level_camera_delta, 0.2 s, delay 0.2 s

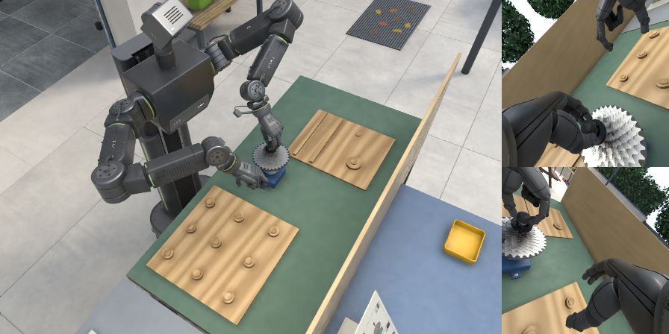R -47 1047 769, 0 100 0, 100 0 -4, 60, tips 12 3 105, 20 76 105, 5 76 105, -8 34 55, -18 33 50. L 22 1067 957, 1 100 0, -66 0 75, 17, tips 12 -25 104, 20 -55 105, 4 -55 106, -8 -34 49, -18 -33 44. Base. Camera 1259, -3 78 63, 100 4 0

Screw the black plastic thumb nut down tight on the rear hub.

R499500500500500500499t500501500i500500500m500500500r500500499l499500500 L501500501498608500485t502491497i499504500m501506498r500499499l500500500 B500500500
